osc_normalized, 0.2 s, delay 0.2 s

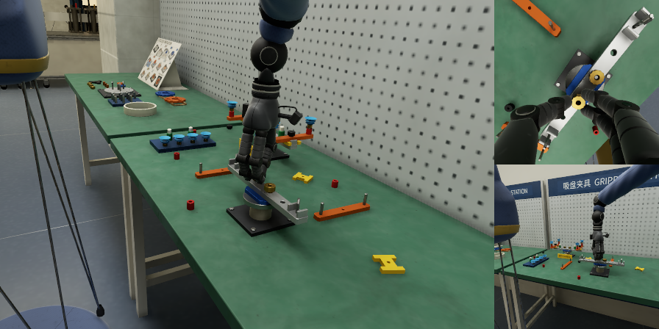R 568 -383 110, -1 0 -100, -83 -56 1, 14, tips 0 -19 176, 15 17 178, -15 18 178. Base. Camera 152 -1046 446, 46 80 -38, 88 -48 6

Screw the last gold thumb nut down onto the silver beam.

[0.000, -0.008, 0.003, 0.001, -0.001, -0.593, 1.00, 0.000, 0.000, 0.000, 0.000, 0.000, 0.000, 0.000, 0.000, 0.000, 0.000, 0.000, 0.000]
